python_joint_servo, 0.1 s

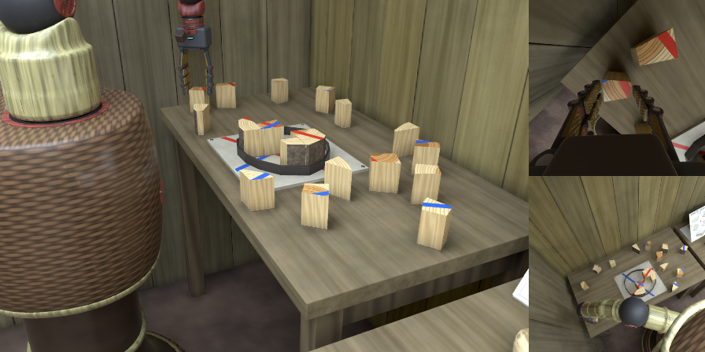R joints -64 31 32 79 0 38 0, 309 561 78, 0 0 -100, 90 -44 0, 58. Torso joints 194. Base. Camera 258 -904 497, 15 88 -44, 98 -17 -1
arm.servo_j([-1.112, 0.540, 0.556, 1.382, -0.008, 0.656, 0.006])
arm.gripper.move(0.058)
torso.move(0.194)
base.move(0.000, 0.000, 0.000)

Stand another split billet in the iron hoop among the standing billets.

arm.servo_j([-1.113, 0.543, 0.555, 1.380, -0.007, 0.659, 0.005])
arm.gripper.move(0.043)
